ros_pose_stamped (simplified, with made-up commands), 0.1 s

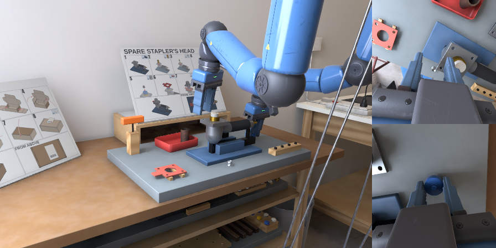R 522 -159 56, 20 -1 -98, -2 -100 0, 32. L 456 141 201, 17 1 -99, 26 -96 4, 40. Base. Camera -310 746 419, 79 -56 -27, -57 -82 2
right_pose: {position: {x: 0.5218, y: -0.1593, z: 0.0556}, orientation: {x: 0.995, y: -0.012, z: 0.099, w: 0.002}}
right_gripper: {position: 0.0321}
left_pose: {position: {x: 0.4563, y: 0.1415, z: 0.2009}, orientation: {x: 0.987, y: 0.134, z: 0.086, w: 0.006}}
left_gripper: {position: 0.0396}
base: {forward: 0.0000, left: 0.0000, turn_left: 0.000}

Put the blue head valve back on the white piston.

right_pose: {position: {x: 0.5184, y: -0.1446, z: 0.0844}, orientation: {x: 0.994, y: -0.012, z: 0.108, w: 0.001}}
right_gripper: {position: 0.0000}
left_pose: {position: {x: 0.4517, y: 0.1656, z: 0.1912}, orientation: {x: 0.975, y: 0.207, z: 0.078, w: 0.003}}
left_gripper: {position: 0.0401}
base: {forward: 0.0000, left: -0.0001, turn_left: 0.000}
